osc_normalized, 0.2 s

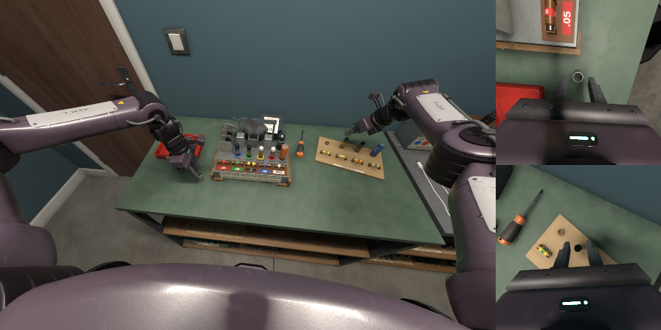R 741 -392 106, 41 24 -88, 50 -86 0, 31. L 485 253 77, 1 -20 -98, -100 -1 -1, 38. Base. Camera 131 8 609, 60 7 -80, 11 -99 0

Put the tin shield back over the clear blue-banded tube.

[0.000, 0.000, 0.000, 0.000, 0.000, 0.000, 0.43, 0.005, -0.002, -0.049, -0.015, 0.014, 0.000, 0.38, 0.000, 0.000, 0.000]
